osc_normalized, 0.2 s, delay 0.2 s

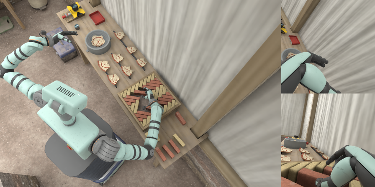R 520 -82 891, -2 74 -67, 80 42 44, 24, tips 13 14 104, 13 65 105, 6 36 63. L 378 334 1322, 56 -82 -10, -74 -55 38, 81, tips 13 10 103, 18 -89 104, 3 -89 105. Base. Camera 20 -487 2343, 30 26 -92, 65 -76 0

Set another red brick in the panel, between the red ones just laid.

[0.031, -0.277, 0.005, -0.010, 0.097, -0.175, 0.39, 0.000, 0.000, 0.000, 0.000, 0.000, 0.000, 0.000, 0.000, 0.000, -0.002, -0.003, 0.001, 0.000, 0.000, 0.000, -1.00, 0.000, 0.000, 0.000, 0.000, 0.000, 0.000, 0.000, 0.000, 0.000, 0.000, 0.000, 0.000]
